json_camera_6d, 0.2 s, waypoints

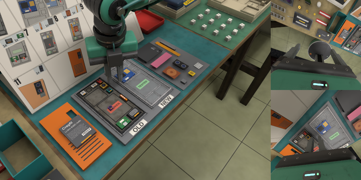R -54 -34 575, 0 64 76, 97 -19 17, 16. L -197 113 207, -1 64 76, 49 -66 56, 110. Camera 467, 1 -64 -77
{"right": {"position": [-0.054, -0.034, 0.575], "rotation": [-0.257, -0.740, 0.622, 0.966, -0.195, 0.168], "gripper": 0.016}, "left": {"position": [-0.197, 0.113, 0.207], "rotation": [-0.870, -0.381, 0.314, 0.494, -0.663, 0.562], "gripper": 0.110}}

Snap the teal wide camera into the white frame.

{"right": {"position": [-0.065, -0.018, 0.566], "rotation": [-0.674, -0.565, 0.477, 0.739, -0.514, 0.436], "gripper": 0.016}, "left": {"position": [-0.197, 0.113, 0.207], "rotation": [-0.870, -0.381, 0.313, 0.494, -0.663, 0.563], "gripper": 0.110}}
